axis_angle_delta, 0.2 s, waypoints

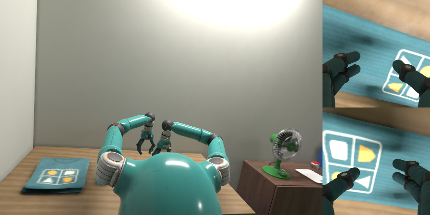R 462 -72 115, 3 2 -100, -25 97 1, 51, tips 0 -34 145, 12 33 147, -12 33 147. L 602 7 114, -7 1 -100, 23 -97 -2, 50, tips 0 34 146, 12 -33 147, -12 -33 147. Base. Camera -677 250 669, 96 -23 -18, -21 -97 14

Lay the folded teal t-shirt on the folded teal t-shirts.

right position: -0.7 1.7 -0.6; rotation: -0.03 -0.05 -1.00 5.3; gripper: 5.1; thumb: 0.0 -0.1 0.0; index: 0.0 0.1 0.0; middle: 0.0 0.1 -0.1
left position: -0.4 -1.6 -0.6; rotation: -0.09 -0.03 -0.99 5.0; thumb: 0.0 0.1 0.0; index: 0.0 0.0 0.0; middle: 0.0 0.0 0.0
base: 0.0 0.0 0.0
